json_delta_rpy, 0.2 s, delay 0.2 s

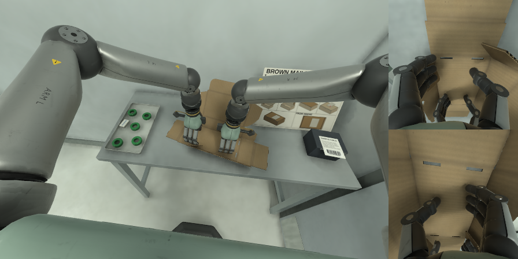R 536 -94 20, 0 3 -100, -100 6 0, 50, tips 0 -35 145, 23 32 146, 0 33 146, -23 33 146. L 559 51 40, -1 -10 -100, 95 -31 2, 66, tips 0 42 145, 23 -41 147, 0 -41 147, -23 -41 147. Base. Camera 128 9 619, 62 7 -78, 12 -99 0

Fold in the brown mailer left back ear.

{"right": {"grip": 0.45, "index": {"index_x": 0.0, "index_y": 1.1, "index_z": 0.0}}, "left": {"position": {"x": 0.7, "y": 19.9, "z": 13.6}, "rotation": {"roll": 0.0, "pitch": 0.4, "yaw": 1.1}}}
